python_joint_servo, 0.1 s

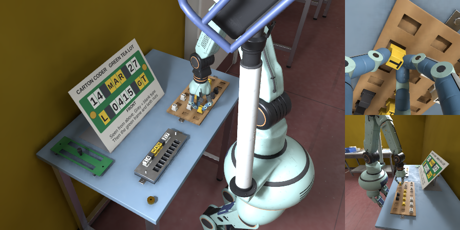R joints 8 14 138 3 20 -23, 301 -46 49, 0 0 -100, 98 21 0, 11, tips 0 -25 147, 6 4 146, -6 4 146. Torso joints 283. Base. Camera -329 809 1049, 48 -52 -71, -74 -68 0
arm.servo_j([0.142, 0.251, 2.415, 0.053, 0.348, -0.401])
arm.gripper.move(0.011)
arm.move_thumb(0.000, -0.025, 0.147)
arm.move_index(0.006, 0.004, 0.146)
arm.move_middle(-0.006, 0.004, 0.146)
torso.move(0.283)
base.move(0.000, 0.000, 0.000)

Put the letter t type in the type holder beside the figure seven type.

arm.servo_j([0.121, 0.172, 2.411, 0.036, 0.431, -0.363])
arm.gripper.move(0.000)
arm.move_thumb(0.000, -0.015, 0.143)
arm.move_index(-0.003, -0.003, 0.140)
arm.move_middle(0.002, -0.003, 0.140)
